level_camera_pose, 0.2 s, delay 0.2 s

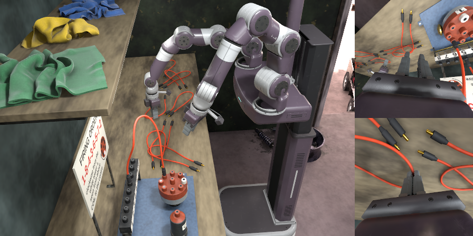R -182 969 1376, -1 100 0, 42 0 -91, 6. L 0 756 965, -31 92 24, -61 -1 -79, 24. Base. Camera 1831, -3 58 81, 100 6 0
R455742594499600500542500409006 L500689491469592524439499421024 B500500500

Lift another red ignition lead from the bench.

R457727593494600500560504420000
